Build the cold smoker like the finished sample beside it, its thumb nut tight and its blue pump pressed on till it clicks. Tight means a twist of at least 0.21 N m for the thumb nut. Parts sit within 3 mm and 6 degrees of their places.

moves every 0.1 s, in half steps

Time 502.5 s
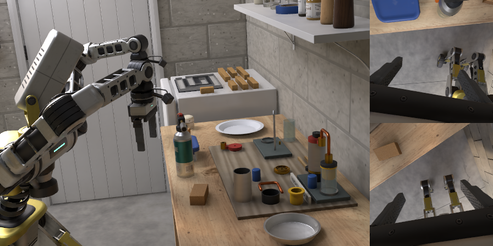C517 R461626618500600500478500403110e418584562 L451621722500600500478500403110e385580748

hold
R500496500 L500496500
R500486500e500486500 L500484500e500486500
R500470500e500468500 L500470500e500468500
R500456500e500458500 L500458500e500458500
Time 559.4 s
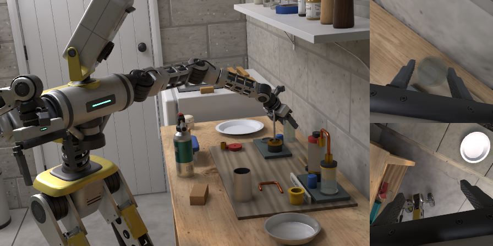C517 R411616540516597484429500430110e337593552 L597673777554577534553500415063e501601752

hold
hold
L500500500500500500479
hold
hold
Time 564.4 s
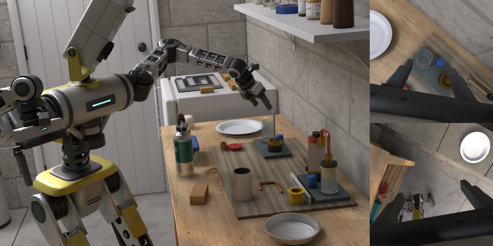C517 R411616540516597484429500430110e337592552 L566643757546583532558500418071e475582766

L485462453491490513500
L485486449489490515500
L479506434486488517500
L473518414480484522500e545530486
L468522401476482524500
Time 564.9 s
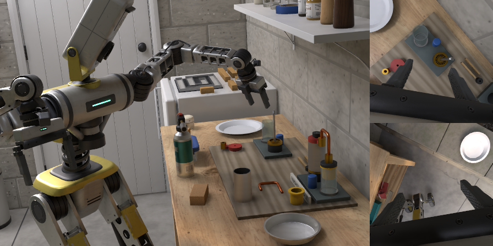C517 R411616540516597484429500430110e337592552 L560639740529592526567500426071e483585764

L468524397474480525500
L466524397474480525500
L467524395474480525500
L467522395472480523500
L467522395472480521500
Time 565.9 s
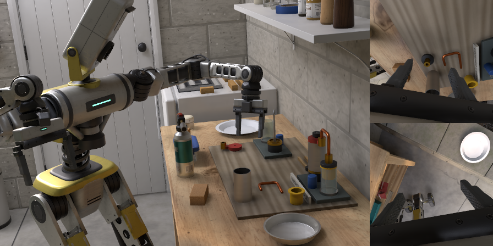C517 R411616540516597484429500430110e337592552 L543651684488597477589500455071e502599751

L471518392467480515500
L473516392467482513500
L474516396467482511500
L476514402469482509500
L479512414473484507500
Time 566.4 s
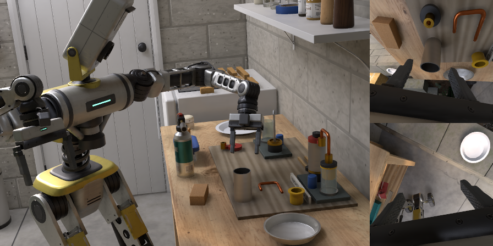C517 R411616540516597484429500430110e337592552 L536655656484584448596500471071e507605746

L484510435479488506500
L490506459486492503500
L496502480492496501500
L499502494
hold
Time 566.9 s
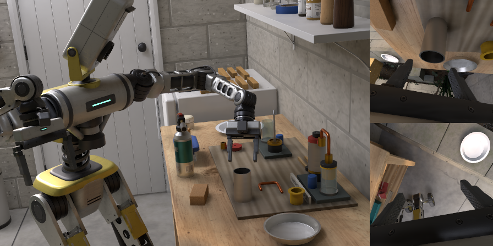C517 R411616540516597484429500430110e337592552 L533657645485577437597500477071e508608744

L500500500
hold
hold
L497518494
L497538486
L496552482
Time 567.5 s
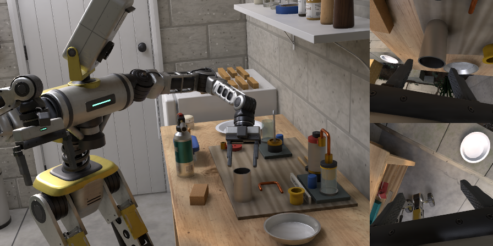C517 R411616540516597484429500430110e337592552 L533662643485577437597500477071e509609742

L494552480e509516485
L494546484
L499532488
L497518494
L498506498
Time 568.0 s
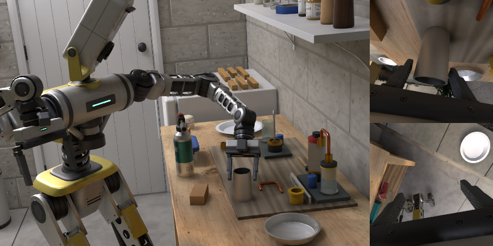C517 R411616540516597484429500430110e337592552 L532671640485577437597500477071e511613739

hold
hold
L500500500500500500478
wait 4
L500500500500500500492
hold
hold
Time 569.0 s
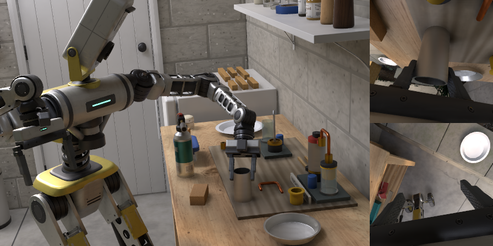C517 R411616540516597484429500430110e337592552 L532671640485577437597500477057e511613739

L503478506500498500500
L507454513500494500500
L517432534498488500500
L528426556498482500500
L533434573500478500500
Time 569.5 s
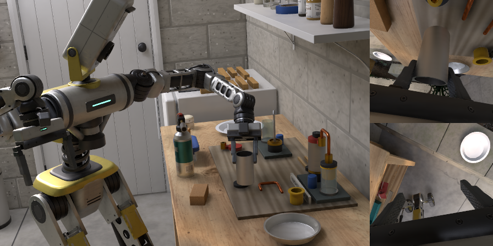C517 R411616540516597484429500430110e337592552 L536657649492576436599500488057e507606746

L536444579500476500500
L539452585500474500500
L541456586500474500500
L541458586500474500500
L541458584500472498500
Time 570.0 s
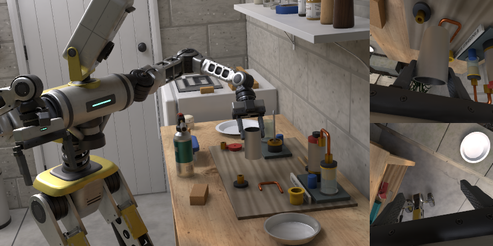C517 R411616540516598484429500430110e337592552 L546645672507577436599500512057e494592758

L541458586500472498500e452468527
L541458586500474500500
L539458587500474500500
L539458587500472500500
L539456589500472500500
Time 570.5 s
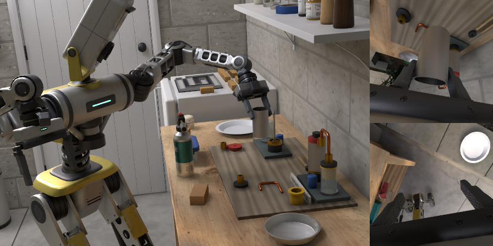C517 R411616540516597484429500430110e337593552 L557634695523576440593500537057e483584763

L541456588500474500500
L541458586500474500500
L539460587500472500500
L539460589500472500500
L539460587500474500500
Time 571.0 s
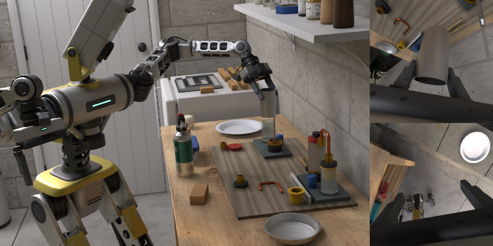C517 R411616540516597484429500430110e337593552 L568623719537577447581501558057e477581765

L536470583500474500500
L532484575502476498500
L526514560502482498500
L518544542500488500500
L510578523500492500500
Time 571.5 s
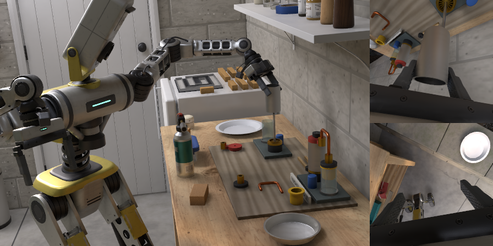C517 R411616540516597484429500430110e337593552 L575627735546576455570500571057e478581765

L505596514
L503600508500498500500
L503590508500498500500
L501568508
L501546506500498500500
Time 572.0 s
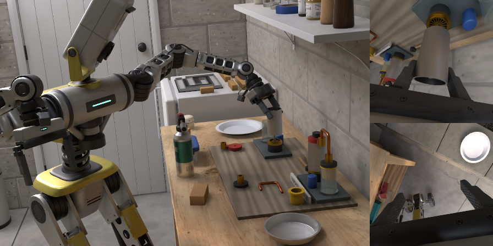C517 R411616540516597484429500430110e337593552 L576650737547576456569500573057e481587765

L500522502
hold
hold
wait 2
L498506500
L496514500
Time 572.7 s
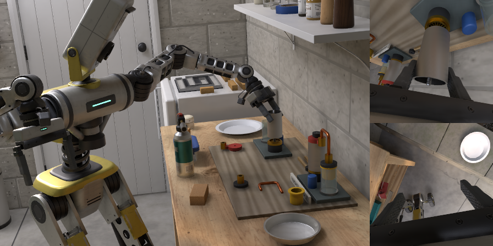C517 R411616540516597484429500430110e337593552 L576653737547576456568500573057e481588765

L496514498
L498510498
L498510498
L498510500
L500510500
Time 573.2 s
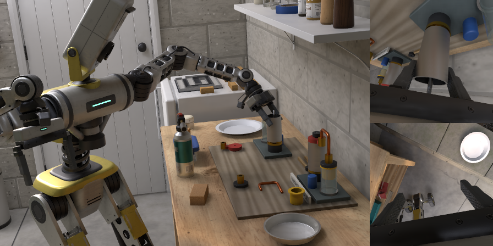C517 R411616540516597484429500430110e337593552 L575656737547576456568500573057e482589765

L500508500
L500506500
hold
hold
hold
L500502500500500500514
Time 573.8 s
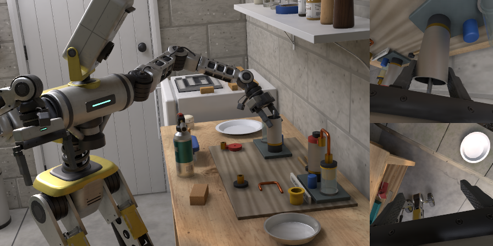C517 R411616540516597484429500430110e337592552 L575657737547576456568500573057e482589765

hold
hold
hold
L496488502
L491468509
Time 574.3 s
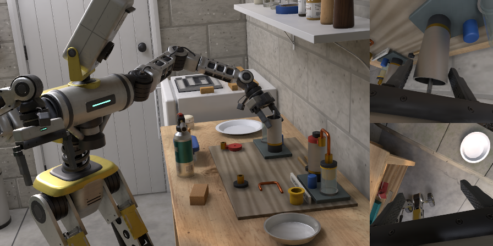C517 R411616540516597484429500430110e337593552 L575657737547576456568500573071e482589765

L487448513
L483436516
L485440514
L491454507
L496472502
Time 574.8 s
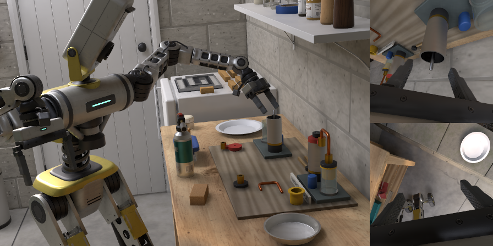C517 R411616540516597484429500430110e337593552 L572643740547576456568500573071e476584766

hold
hold
hold
R500496500 L500496500
R500482500e500482500 L500482500e500488502
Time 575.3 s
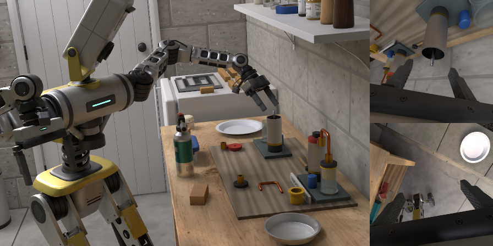C517 R411615540516598484429500430110e337592552 L572641741547576456568500573071e475583766

R500468500e500466500 L500468500e500470502
R500464500e498460500 L500464500e502462500
R500472500e498470500 L500472500e502470500
hold
hold
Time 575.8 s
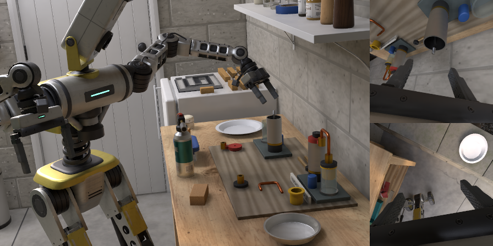C517 R411608540516597484429500430110e337585552 L572634741547576456568500573071e475576767

hold
R500498500
hold
L500500496502502502494
L498504478504510504500
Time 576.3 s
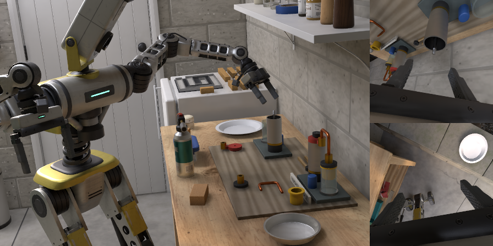C517 R411608540516597484429500430110e337585552 L571634740546577456569500572065e475577767

L497512454507520507500
L497520426513532511500
L495526408517542512500
L496530400519546512500
L496534400521546512500
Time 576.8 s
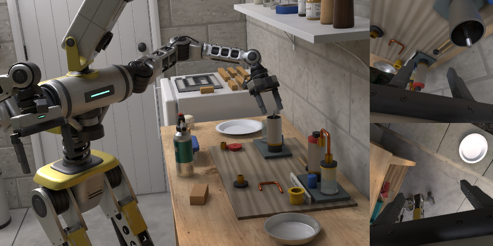C517 R411608540516597484429500430110e337585552 L570640718522587456589500545065e487580762

L494534402521546510500
L495534404521544508500
L497534404523544506500
L499534404524546504500
L501532403524546502500
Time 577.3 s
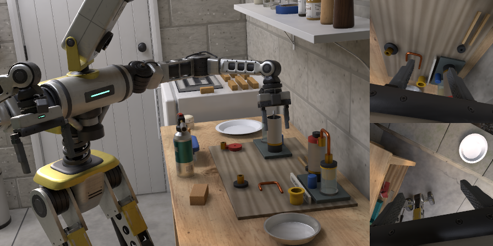C517 R411608540516597484429500430110e337585552 L569649692501596471600500504065e505595748

L501532403524546500500
L501532405524546498500
L501534405524546496500
L503532405521544494500e537520406
L503532405521544492500
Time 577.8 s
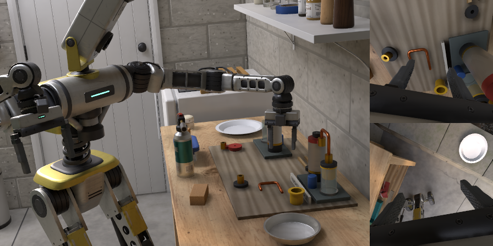C517 R411608540516597484429500430110e337585551 L570658667496600493593501462065e519606723

L505530405521546488500
L505532405519546486500
L507532405519546486500
L509530405519546484500
L509528407515542484500
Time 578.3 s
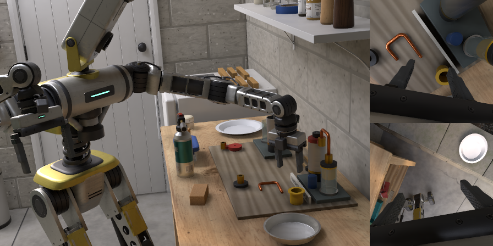C517 R411608540516597484429500430110e337585551 L572666641510599510568501427065e522609695

L506526417513538485500
L506518439509528487500
L504512459505518491500
L502506480502510496500
hold
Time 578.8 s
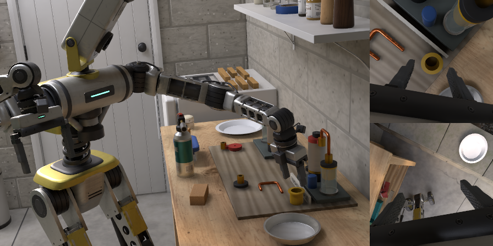C517 R411608540516597484429500430110e337585551 L573670629520597513553501415065e520610680

hold
hold
L506522501
L510540501
L508544501
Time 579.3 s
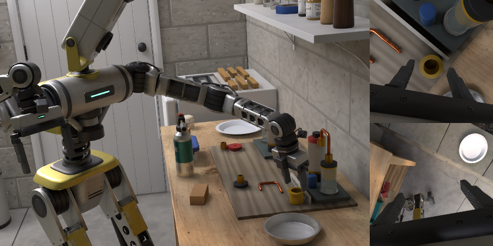C517 R411608540516597484429500430110e337585551 L574675629520597513553501415065e519612679

L506532501500500498500
L502520502
hold
hold
L500498500500500500476
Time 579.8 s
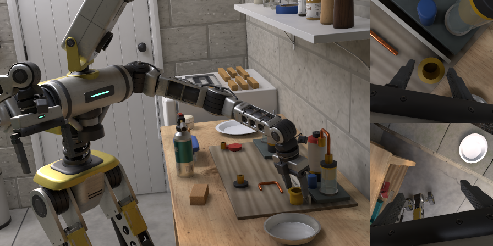C517 R411608540516597484429500430110e337585551 L574679629521597513553500415064e518614677

hold
hold
hold
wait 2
L500476500
L500452502
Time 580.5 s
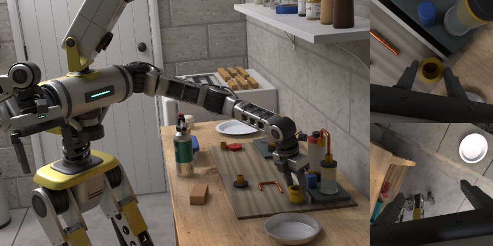C517 R411608540516598484429500430110e337585551 L574675629521597513553500415051e518613678

L500434518500498500500e518468536
L498432540500494500500
L499440570500492502500
L499452593500490502500
L498460603500488500500
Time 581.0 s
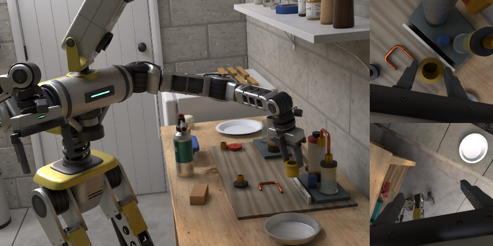C517 R411608540516598484429500430110e337585551 L574660646520597514558500419051e523607695

L496462605500488500500
L496460605500488502500
L498460605500488502500
L498462605500488500500
L496462603502490500500
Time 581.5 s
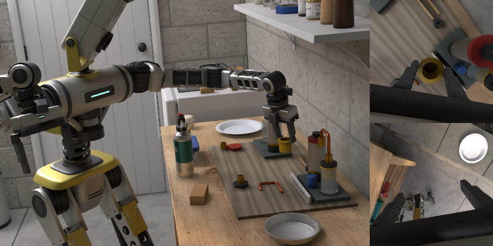C517 R411608540516597484429500430110e337585551 L573650674518597516567499426051e520603720

L498460603502490500500e475472573
L498460603500488502500e471472569
L498462605500488500500e470470565
L496462605500488500500e466474562
L496460603500488500500
